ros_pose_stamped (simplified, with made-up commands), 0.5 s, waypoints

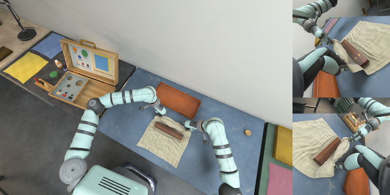R 573 -141 82, 1 0 -100, 0 100 0, 0, tips 11 34 105, 17 37 104, 3 39 105. L 573 36 82, 1 1 -100, -1 100 1, 0, tips 13 -33 104, 19 -42 105, 3 -37 104. Base. Camera 268 -47 910, 40 24 -89, 49 -87 -1
right_pose: {position: {x: 0.5732, y: -0.1406, z: 0.0817}, orientation: {x: 0.001, y: 1.000, z: 0.001, w: 0.003}}
right_gripper: {position: 0.0000}
right_thumb: {thumb_x: 0.0108, thumb_y: 0.0337, thumb_z: 0.1049}
right_index: {index_x: 0.0174, index_y: 0.0373, index_z: 0.1038}
right_middle: {middle_x: 0.0029, middle_y: 0.0394, middle_z: 0.1051}
left_pose: {position: {x: 0.5734, y: 0.0359, z: 0.0816}, orientation: {x: -0.003, y: 1.000, z: 0.003, w: 0.003}}
left_gripper: {position: 0.0000}
left_thumb: {thumb_x: 0.0133, thumb_y: -0.0325, thumb_z: 0.1036}
left_index: {index_x: 0.0185, index_y: -0.0417, index_z: 0.1054}
left_middle: {middle_x: 0.0033, middle_y: -0.0368, middle_z: 0.1044}
base: {forward: 0.0000, left: 0.0000, turn_left: 0.000}

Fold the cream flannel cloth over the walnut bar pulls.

right_pose: {position: {x: 0.5218, y: -0.1411, z: 0.0667}, orientation: {x: 0.000, y: 1.000, z: 0.004, w: 0.001}}
right_gripper: {position: 0.0001}
right_thumb: {thumb_x: 0.0180, thumb_y: 0.0702, thumb_z: 0.0833}
right_index: {index_x: 0.0146, index_y: 0.0163, index_z: 0.0912}
right_middle: {middle_x: 0.0047, middle_y: 0.0280, middle_z: 0.0983}
left_pose: {position: {x: 0.5219, y: 0.0353, z: 0.0666}, orientation: {x: -0.002, y: 1.000, z: 0.003, w: 0.000}}
left_gripper: {position: 0.0009}
left_thumb: {thumb_x: 0.0171, thumb_y: -0.0645, thumb_z: 0.0856}
left_index: {index_x: 0.0138, index_y: -0.0164, index_z: 0.0903}
left_middle: {middle_x: 0.0050, middle_y: -0.0270, middle_z: 0.0978}
base: {forward: -0.0004, left: -0.0008, turn_left: 0.000}
